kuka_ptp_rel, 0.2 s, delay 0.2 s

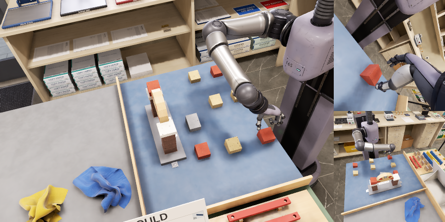R joints 99 18 75 101 -44 -68 -100, 327 102 80, 4 17 -98, -96 27 1, 60, tips 12 3 105, 20 75 105, 5 75 105, -8 34 55. Torso joints 749. Base. Camera 898 499 868, -27 -63 -73, -86 49 -10

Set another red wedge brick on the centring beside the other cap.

PTP_REL {A1 -0.09, A2 0.09, A3 -0.10, A4 -0.14, A5 -0.04, A6 -0.08, A7 -0.23}
GRIP(60.0)
